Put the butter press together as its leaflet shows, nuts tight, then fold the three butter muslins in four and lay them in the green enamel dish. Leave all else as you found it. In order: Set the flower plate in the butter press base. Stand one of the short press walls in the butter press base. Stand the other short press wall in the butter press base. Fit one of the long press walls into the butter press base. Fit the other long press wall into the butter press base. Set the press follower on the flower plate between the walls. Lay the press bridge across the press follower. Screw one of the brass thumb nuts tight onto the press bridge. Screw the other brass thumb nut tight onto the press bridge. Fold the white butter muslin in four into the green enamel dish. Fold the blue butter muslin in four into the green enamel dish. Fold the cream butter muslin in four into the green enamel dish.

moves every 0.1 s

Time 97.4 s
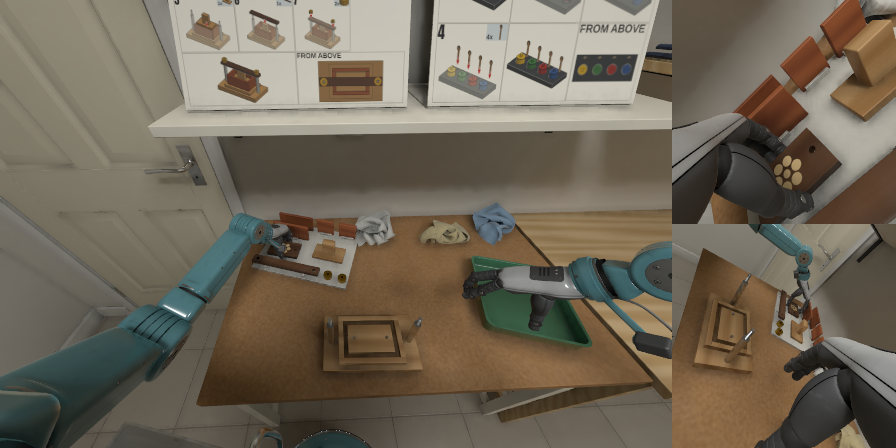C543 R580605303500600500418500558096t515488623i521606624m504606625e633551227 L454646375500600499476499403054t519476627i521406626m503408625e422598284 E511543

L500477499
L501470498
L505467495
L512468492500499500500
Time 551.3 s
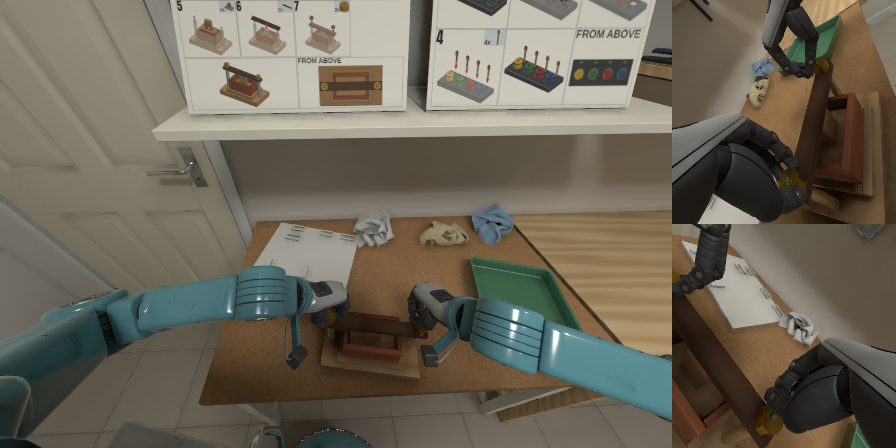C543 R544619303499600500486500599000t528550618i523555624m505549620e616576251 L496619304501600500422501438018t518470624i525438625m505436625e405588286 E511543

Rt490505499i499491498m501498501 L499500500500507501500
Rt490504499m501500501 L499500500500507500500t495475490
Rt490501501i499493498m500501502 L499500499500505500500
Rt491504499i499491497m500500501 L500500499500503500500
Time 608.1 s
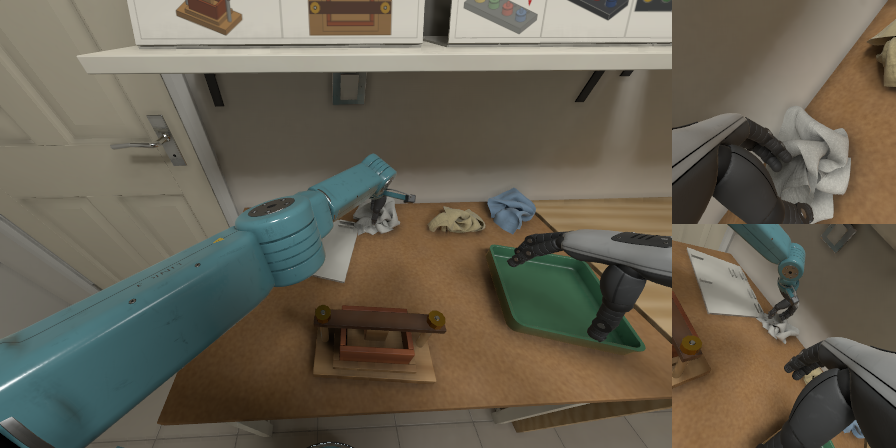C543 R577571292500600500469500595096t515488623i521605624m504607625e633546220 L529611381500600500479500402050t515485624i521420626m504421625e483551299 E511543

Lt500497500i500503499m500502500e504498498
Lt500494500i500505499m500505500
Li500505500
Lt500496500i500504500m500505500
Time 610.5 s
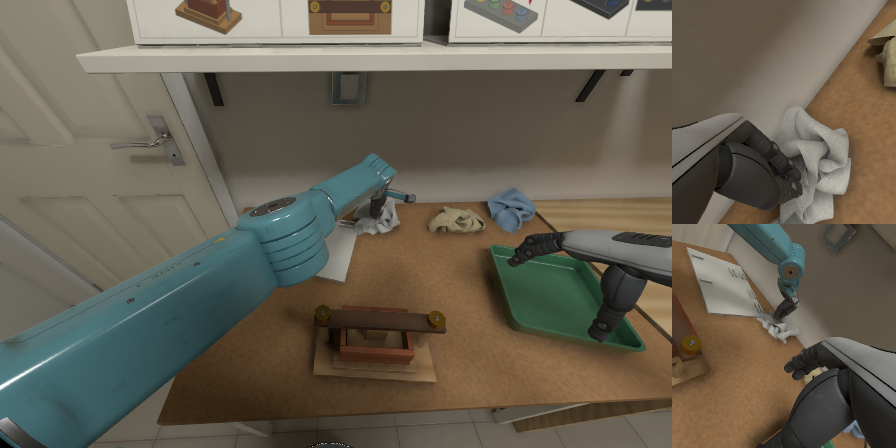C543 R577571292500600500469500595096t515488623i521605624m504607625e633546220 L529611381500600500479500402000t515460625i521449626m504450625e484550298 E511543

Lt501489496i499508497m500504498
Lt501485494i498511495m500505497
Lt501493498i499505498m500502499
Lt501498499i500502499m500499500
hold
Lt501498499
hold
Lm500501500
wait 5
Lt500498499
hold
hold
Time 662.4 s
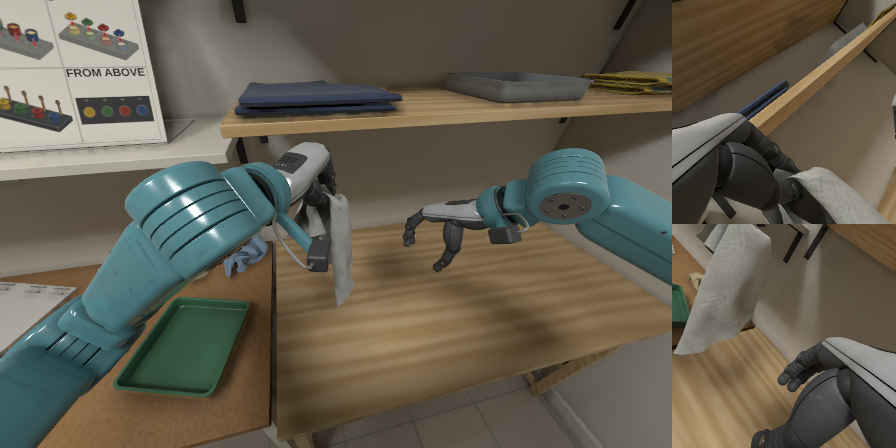C538 R542578328482598496451494587058t515511625i521583626m504584625e623557277 L495546331524577560471564429000t515463625i522449626m505450626e421571282 E488538

R495508502497511511500i500497500m500495500 L498497501500510500500
R495507502497511511500t500504500m500499500 L498497500499509500500
R495508502497511511500t499500500m500498500 L499497501499509500500
R495508501497511511500t500504500i500496500m500498500 L499497501500510500500
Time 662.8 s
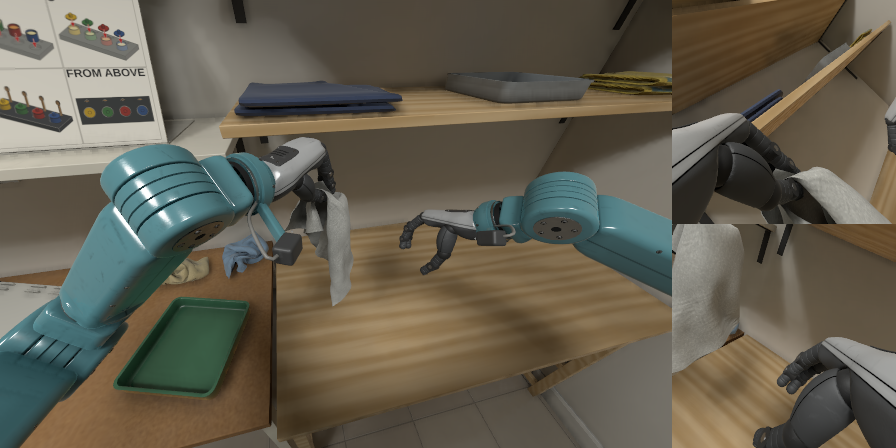C538 R539581329465594496467492594052t515514625i521580626m504582626e625557273 L495544331532577555461563433000t515463625i522449626m505450626e416571280 E488538

R495508501497511511500t500499500i501500500 L498498501500510500500
R495508501497511511500m500499500 L498498501500509500500
R495508501497511511500t500499500i500502500 L499498501500509500500
R495508502497511511500 L499497501500509500500
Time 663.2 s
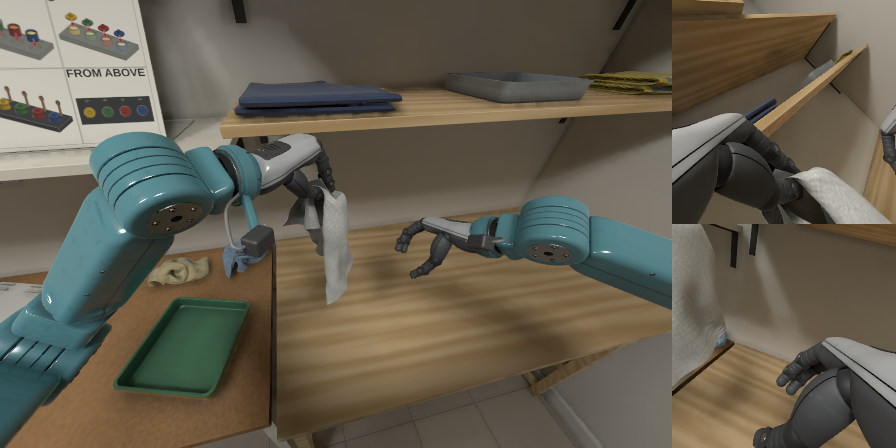C538 R536584329450587499485492598052t515513625i521580626m504580626e627556269 L494543331539577550452563439000t515463625i522450626m505450626e412570279 E488538

R495508502497511511500 L498497501500509500500
R494508501497511511500 L498497501500510501500
R494509501497511511500 L499497501500510500500
R494509501496510511500 L499498502500509500500
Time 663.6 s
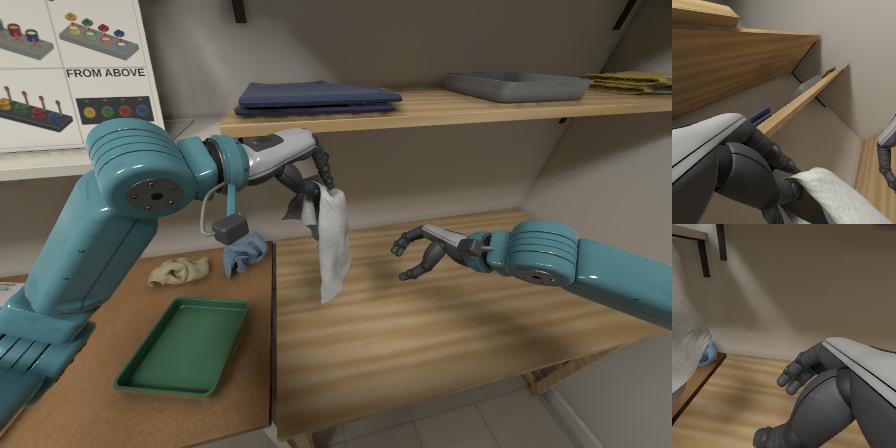C538 R533587330437577504502496600052t515514625i521580626m504580626e627560267 L494542331545578544444563446000t515463625i522450626m505450626e408569278 E488538

R494510501496509512500 L499498502499509500500
R492510502497504513500 L499497501499509500500
R491511502497499514500 L499497501500509500500
R490510502497494513500 L499498501500509500500
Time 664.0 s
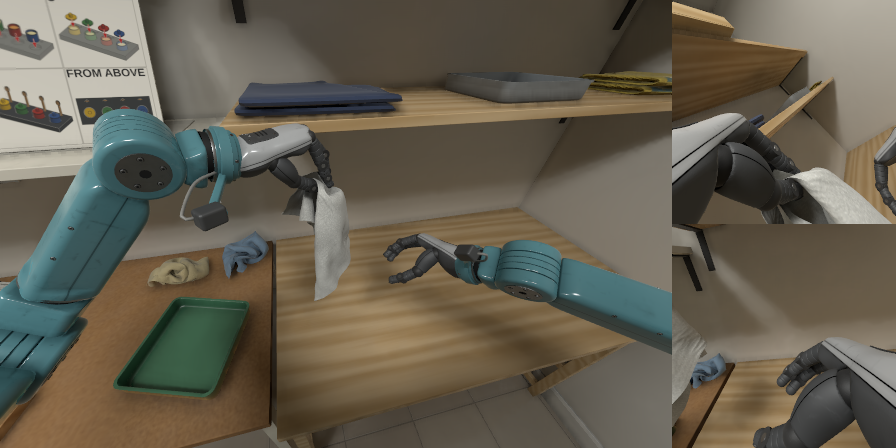C538 R529591331423564503505502600052t515514625i521580626m504580626e626566265 L494541332550578537437563454000t515463625i522450626m505450626e407567278 E488538

R490510501498491513500 L499498501500510500500
R490509501499490513500 L498498502500510501500
R490510501498491512500 L498497502500509501500
R490509502498491512500 L499497501500509500500
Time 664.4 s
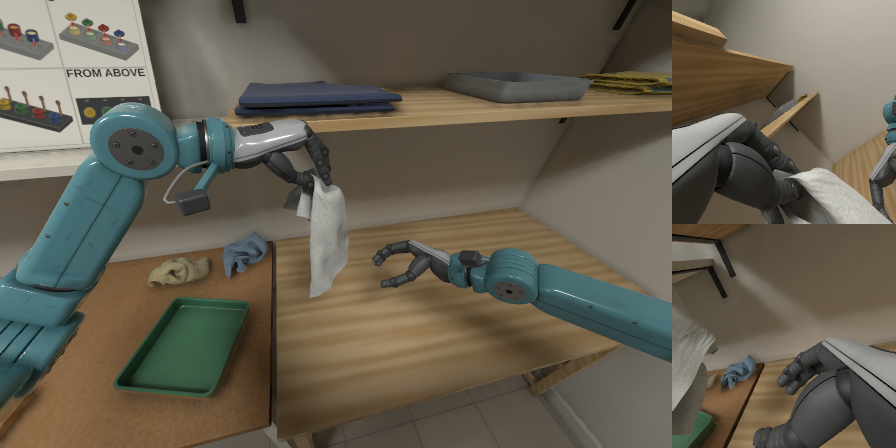C538 R524594330413549489490505599052t515514625i521580626m504580626e625567266 L493540332555578530431562463000t515463625i522450626m505450626e407565278 E488538

R490509502499491512500 L499498501500509500500e501495502
R491509503499491511500e492514506 L499498501499509500500
R491509502498492511500 L499497501499508500500
R490509501498491512500 L500498501500508500500
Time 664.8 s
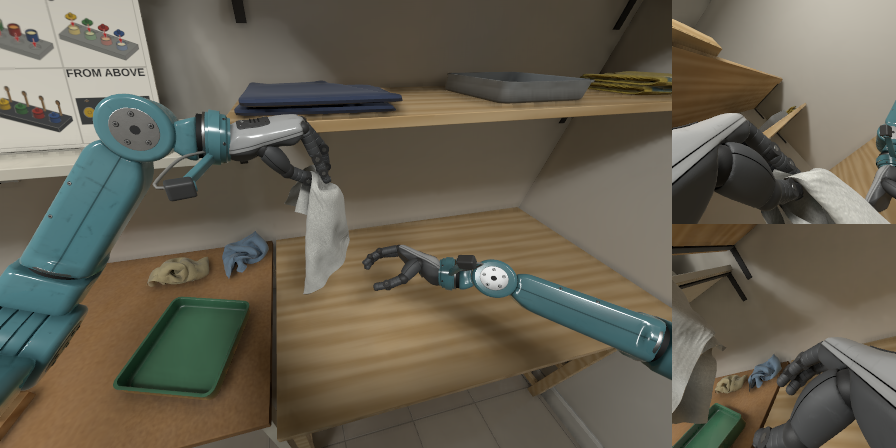C538 R520598331408533477477504597052t515514625i521580626m504580626e621573268 L493539332558578522427562472000t515463625i522450626m505450626e408564280 E488538

R490508501499490512500 L500498501500509500500
R490507501499491511500 L499498502500509500500
R491506501499493510500 L499497502500507500500
R493505500500494508500 L500498501500505501500
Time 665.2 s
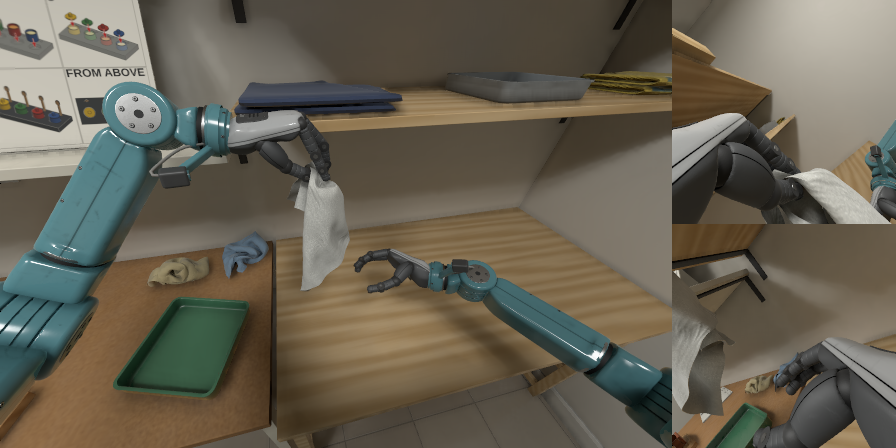C538 R516600331408517465465501594052t515514625i521580626m504580626e611589266 L493538333560578515424562481000t515463625i522450626m505450626e411562282 E488538

R495504500500496506500 L500499500500504501500
R497502500500498503500
R499501500 L500500500500501500500
hold
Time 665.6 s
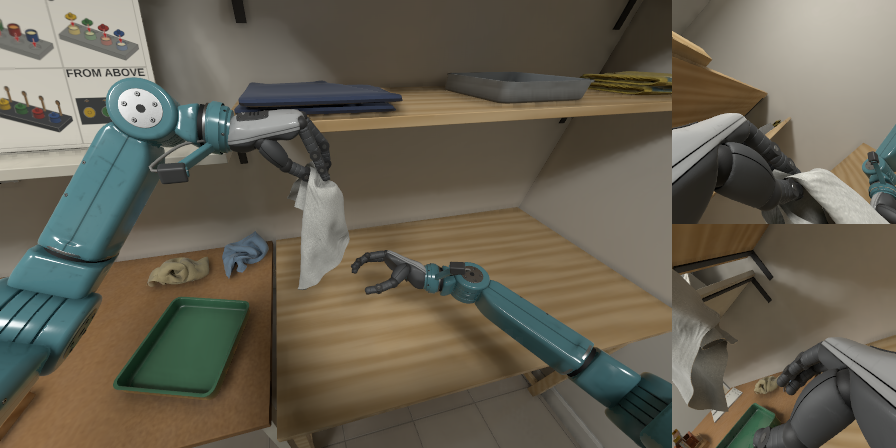C538 R515601331408514463462499593052t515514625i521580626m504580626e607594266 L493538332560579513423562483000t515463625i522450626m505450626e412561282 E488538

hold
hold
hold
hold
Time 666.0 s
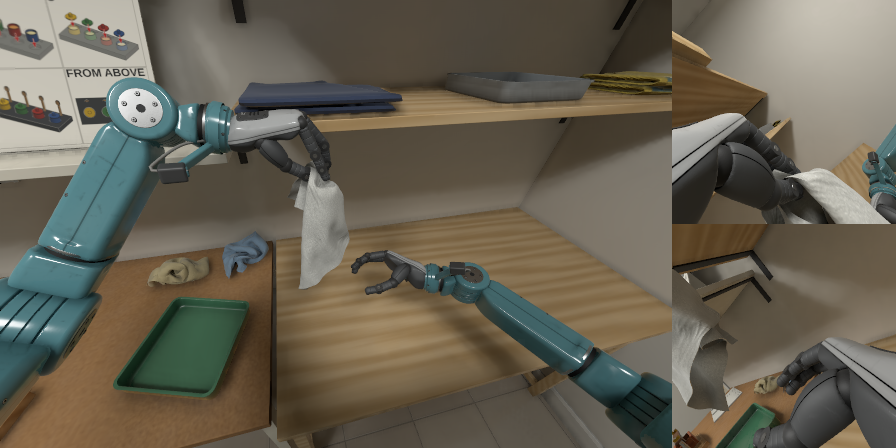C538 R515601331408514463462500593052t515514625i521580626m504580626e607593266 L493538332560579513423562483000t515463625i522450626m505450626e412561282 E488538

hold
hold
R497499501500498500500t500502500i500497500m500497500
R494499501499496500500t500503500i500498500m500499500
R491498502499495500500t500510499i500494499m500497499
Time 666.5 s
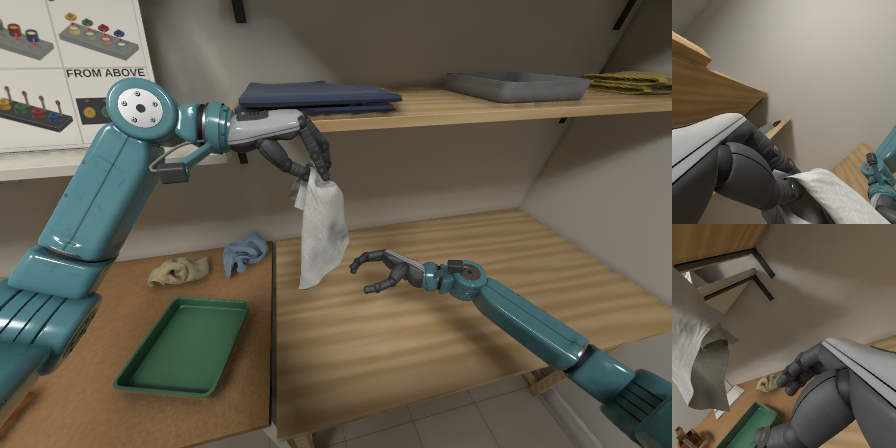C538 R514600331409514460460500591049t515515625i521578626m504579626e606594268 L493538332560579513423561483000t515463625i522450626m505450626e412561282 E488538

R488498502500494500500t500501500i500498500m500499500
R486497502500492501500t500508499i500494499m500496499
R484497502499491501500t500498500i500501500m500499500
R484496503499491501500
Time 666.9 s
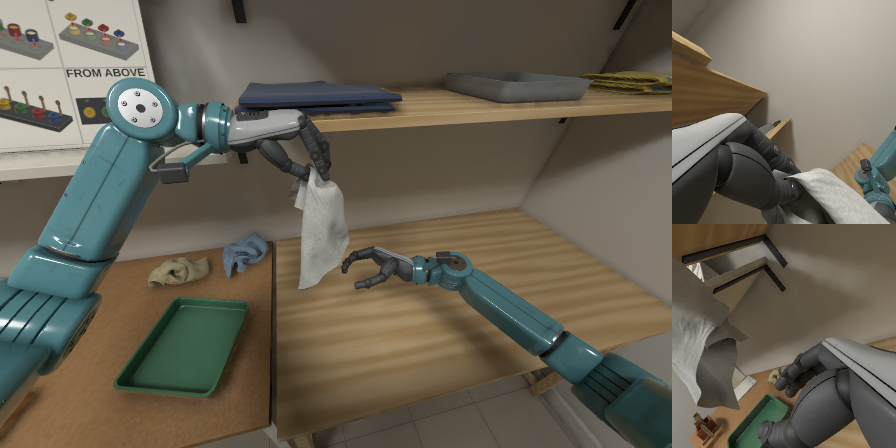C538 R508599332414512450450500586039t515521624i521574625m504576625e600595274 L493538332560579513423561483000t515463625i522450626m505450626e412561282 E488538

R483497502499492501500
R483496502499492501500
R483496502500491500500
R484496503500491500500
